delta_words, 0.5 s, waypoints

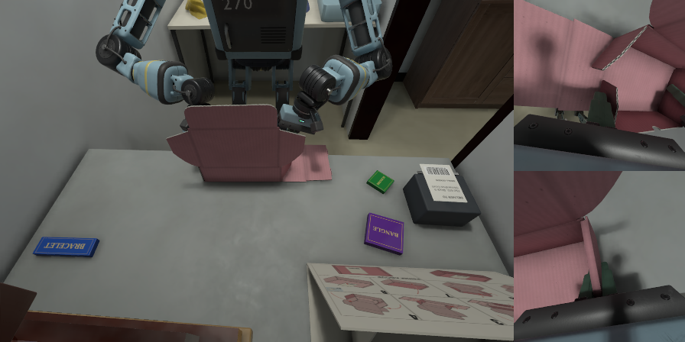R -179 589 486, 0 88 -48, -100 2 3, 9. L 67 568 523, -35 92 -17, -94 -35 1, 0. Base. Camera 1390, -3 80 60, 100 4 0

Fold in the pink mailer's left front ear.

R right 1 down 6 away 1 tipnear 1 ccw 1 close 9 L left 57 down 1 away 30 tipaway 7 cw 2 tipright 4 B500500500
